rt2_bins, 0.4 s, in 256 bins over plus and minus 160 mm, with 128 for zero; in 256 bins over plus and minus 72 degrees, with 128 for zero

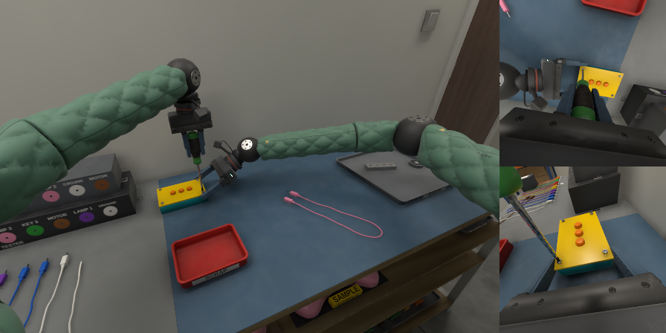R 912 23 32, 13 87 -47, 99 -15 0, 100. L 879 31 183, 0 0 -100, 19 98 0, 29. Base. Camera 267 210 487, 74 -44 -51, -53 -85 -4

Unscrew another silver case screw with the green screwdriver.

0 128 128 128 128 128 128 52 127 131 128 128 128 206 231 128 128 128
